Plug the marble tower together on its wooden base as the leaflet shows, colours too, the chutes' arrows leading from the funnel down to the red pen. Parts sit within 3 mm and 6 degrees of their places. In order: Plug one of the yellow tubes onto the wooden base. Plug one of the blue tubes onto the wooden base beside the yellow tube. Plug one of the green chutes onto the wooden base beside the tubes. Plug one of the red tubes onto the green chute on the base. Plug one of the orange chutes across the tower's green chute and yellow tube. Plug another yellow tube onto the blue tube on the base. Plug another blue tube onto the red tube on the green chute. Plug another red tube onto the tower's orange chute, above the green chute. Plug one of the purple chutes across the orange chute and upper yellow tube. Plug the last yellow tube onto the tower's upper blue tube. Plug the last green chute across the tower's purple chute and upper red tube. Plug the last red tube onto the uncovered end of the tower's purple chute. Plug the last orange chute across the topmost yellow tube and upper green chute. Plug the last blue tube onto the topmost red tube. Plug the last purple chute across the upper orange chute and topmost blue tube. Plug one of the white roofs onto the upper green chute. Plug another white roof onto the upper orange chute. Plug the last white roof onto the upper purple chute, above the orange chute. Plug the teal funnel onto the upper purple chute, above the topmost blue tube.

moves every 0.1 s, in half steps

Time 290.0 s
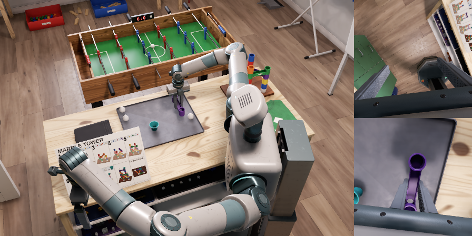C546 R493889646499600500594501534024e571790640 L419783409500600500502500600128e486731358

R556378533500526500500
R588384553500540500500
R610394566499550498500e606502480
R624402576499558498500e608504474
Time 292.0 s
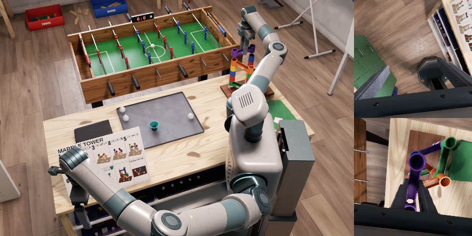C546 R593835705499600500535500406024e618779625 L419783409500600500502500600128e486731359

hold
hold
hold
hold
R502514499
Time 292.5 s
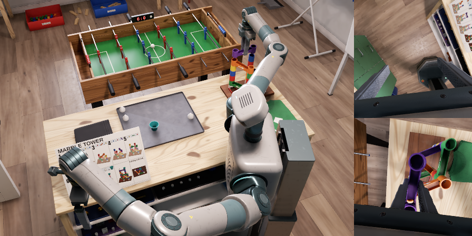C546 R594836705500600500534500406024e618780624 L419783409500600500502500600128e486731359

R500528500
R500534500
R502530499
R501524497
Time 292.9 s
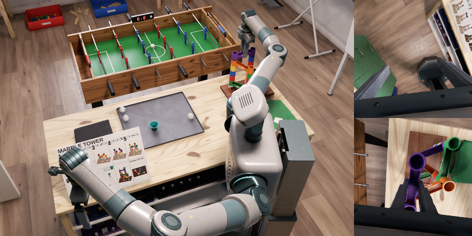C546 R594841706500600500534500406024e618782624 L419783409500600500502500600128e486731359

R503518496
hold
hold
hold
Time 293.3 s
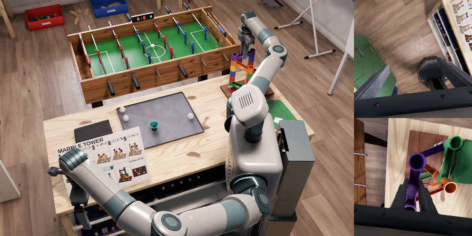C546 R593843706499600501534501406024e619783624 L419783408500600500502500600128e486731359

hold
R503504501499498498519
R502502499
R502500499
